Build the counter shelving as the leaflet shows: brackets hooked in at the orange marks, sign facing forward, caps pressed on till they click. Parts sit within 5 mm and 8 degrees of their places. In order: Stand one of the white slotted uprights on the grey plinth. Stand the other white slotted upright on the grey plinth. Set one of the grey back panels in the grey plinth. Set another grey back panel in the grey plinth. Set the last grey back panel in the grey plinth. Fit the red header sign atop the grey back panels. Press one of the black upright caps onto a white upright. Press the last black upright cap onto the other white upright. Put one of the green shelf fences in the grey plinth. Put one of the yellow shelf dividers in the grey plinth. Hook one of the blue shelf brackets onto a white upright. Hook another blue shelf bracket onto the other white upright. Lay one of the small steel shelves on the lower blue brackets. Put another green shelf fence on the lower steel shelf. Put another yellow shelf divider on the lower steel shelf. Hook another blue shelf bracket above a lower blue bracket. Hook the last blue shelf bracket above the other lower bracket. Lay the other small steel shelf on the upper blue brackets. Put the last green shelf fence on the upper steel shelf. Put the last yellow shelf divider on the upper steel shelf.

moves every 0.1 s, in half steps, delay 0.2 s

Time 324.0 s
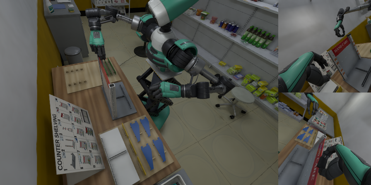C549 R455614415501600497525497403034t515522624i524571625m507571625r490543556l478542551e454591522 L530624355452585521586550494024t515473624i524434626m506434625r490460566l478461560e637628384

R537500408499492503500e509488408
R537498408499492503500e516486410
R535498408498490501500e522492408
R537500408498490501500e528496408
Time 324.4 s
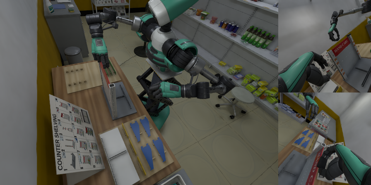C549 R463614396501600497531497405034t515522624i524571625m507571625r490543556l478542551e454589503 L530624355452585521586550494024t515473624i524434626m506434625r490460566l478461560e637628384

R535498408498490501500e537494408
R532510420498492501500
R527522434498494501500
R515534461
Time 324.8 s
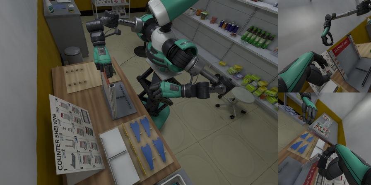C549 R470614378502600498538497408034t515522624i524571625m507571625r490543556l478542551e460587483 L530624355452585521586550494024t515473624i524434626m506434625r490460566l478461560e637628384

R506536485
R500524500498500501500
hold
R498500501
